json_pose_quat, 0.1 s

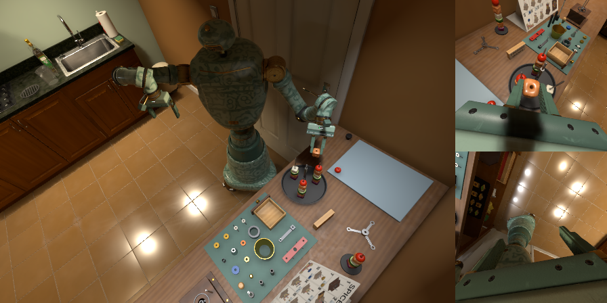R 365 -240 1280, 0 0 -100, 0 -100 0, 110. L 404 438 1077, 69 -13 -71, -20 -98 -1, 30. Base. Camera 1042 301 1980, -55 -24 -80, -16 97 -19
{"right": {"position": [0.365, -0.240, 1.280], "rotation": [0.000, -1.000, 0.000, 0.002], "gripper": 0.110}, "left": {"position": [0.404, 0.438, 1.077], "rotation": [0.033, 0.919, -0.096, 0.381], "gripper": 0.030}, "base": [0.000, 0.000, 0.000]}

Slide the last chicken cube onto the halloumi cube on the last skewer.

{"left": {"position": [0.417, 0.382, 1.086], "rotation": [0.067, 0.909, -0.166, 0.377], "gripper": 0.029}}
